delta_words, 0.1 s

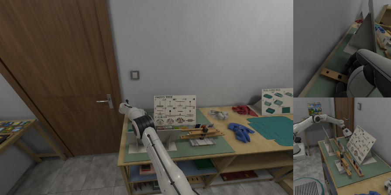R -75 767 813, -4 91 41, 100 0 9, 20, tips 24 37 154, 24 95 156, 9 62 105, -14 57 94, -30 55 84. Base. Camera 775, 0 53 85, 100 0 0

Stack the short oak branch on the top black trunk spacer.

R down 1 tipaway 0 close 5t500505499i500496499m500500496r500500496l500501497 B500500500
